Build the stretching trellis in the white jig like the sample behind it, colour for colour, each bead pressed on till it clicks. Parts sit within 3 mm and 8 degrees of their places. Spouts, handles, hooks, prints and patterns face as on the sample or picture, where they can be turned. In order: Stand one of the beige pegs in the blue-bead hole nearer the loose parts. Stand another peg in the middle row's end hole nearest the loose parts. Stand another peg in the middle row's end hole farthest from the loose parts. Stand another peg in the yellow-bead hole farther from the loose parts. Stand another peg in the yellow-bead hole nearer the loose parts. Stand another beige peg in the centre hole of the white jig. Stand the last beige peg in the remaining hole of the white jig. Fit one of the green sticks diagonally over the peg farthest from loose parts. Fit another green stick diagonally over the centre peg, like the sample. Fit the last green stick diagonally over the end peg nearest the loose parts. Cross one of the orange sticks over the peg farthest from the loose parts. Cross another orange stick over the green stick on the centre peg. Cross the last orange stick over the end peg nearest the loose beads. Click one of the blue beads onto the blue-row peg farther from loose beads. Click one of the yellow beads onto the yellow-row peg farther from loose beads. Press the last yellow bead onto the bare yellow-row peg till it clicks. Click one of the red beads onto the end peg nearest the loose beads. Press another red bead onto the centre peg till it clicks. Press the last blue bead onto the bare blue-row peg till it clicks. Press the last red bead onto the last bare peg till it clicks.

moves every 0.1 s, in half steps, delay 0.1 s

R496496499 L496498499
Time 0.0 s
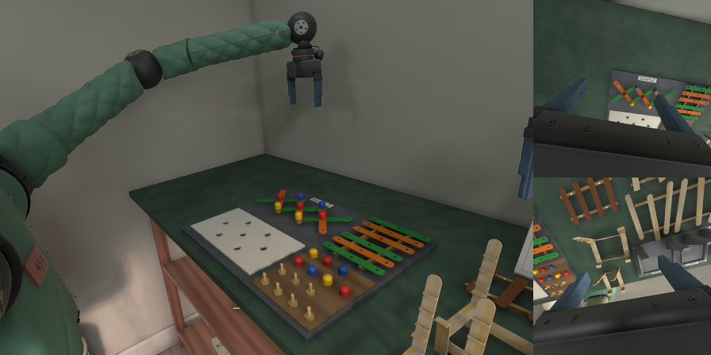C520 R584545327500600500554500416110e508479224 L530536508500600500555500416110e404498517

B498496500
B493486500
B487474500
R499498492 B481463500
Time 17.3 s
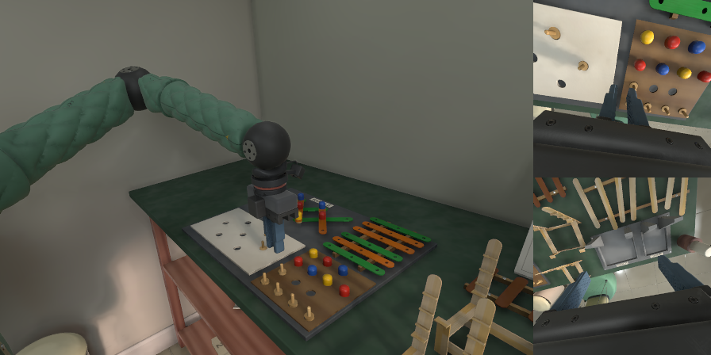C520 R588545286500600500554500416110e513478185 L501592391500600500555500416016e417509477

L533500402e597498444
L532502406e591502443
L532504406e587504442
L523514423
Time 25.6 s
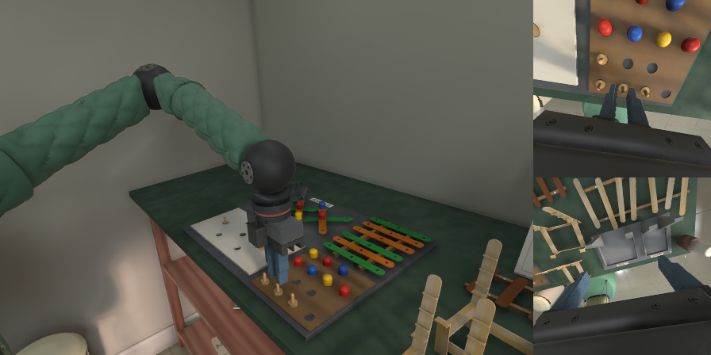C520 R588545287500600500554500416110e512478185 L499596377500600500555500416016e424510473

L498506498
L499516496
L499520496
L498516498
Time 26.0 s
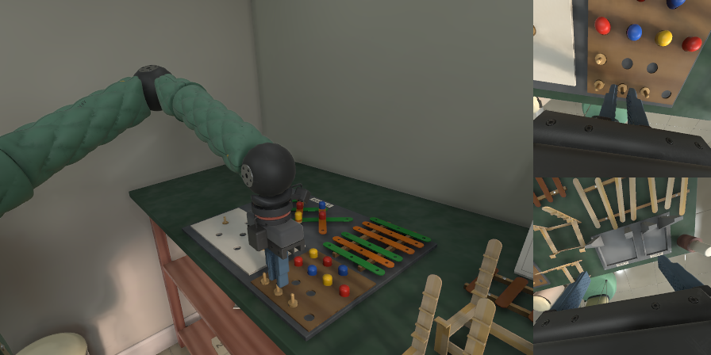C520 R588545286500600500554500416110e512478185 L500599376500600500554500416016e426512473

L498508500
hold
hold
L498498502500500500484
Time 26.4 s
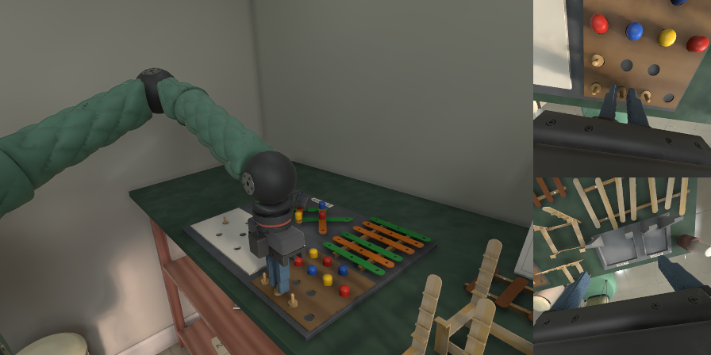C520 R588545286500600500554500416110e512478185 L500601376500600500554500416016e426513473

hold
hold
hold
L498492500
L498466500
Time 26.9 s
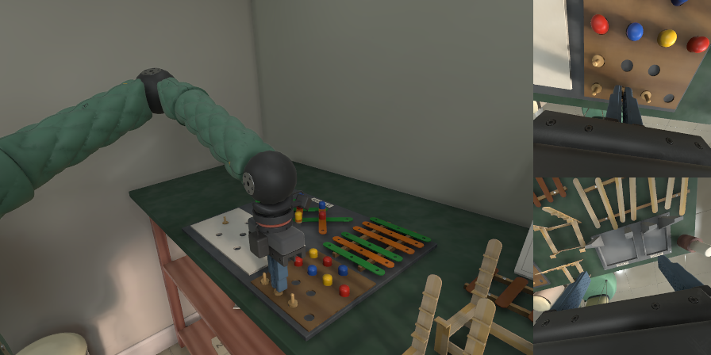C520 R588545286500600500554500416110e512478185 L500601376500600500554500416004e426513473

L495442503
L482446523e470478509
L468462545
L456480567
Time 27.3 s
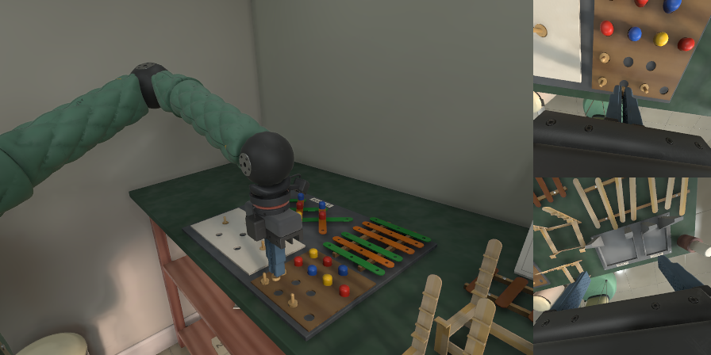C520 R588545286500600500554500416110e512478185 L498591379500600500554500416004e418508476

L447488582e413514544
L444494588e408512541
L444496588
L443498585
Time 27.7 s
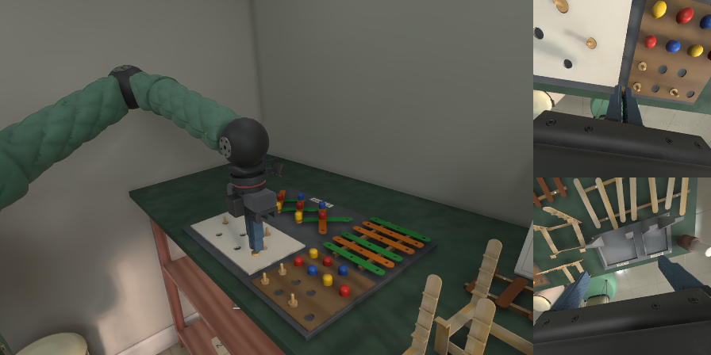C520 R588545287500600500554500416110e512478185 L487589397500600500554499416004e396511486

L445498586e403524530
L445500586e405522524
L445500586e405526520
L442502587e402530518
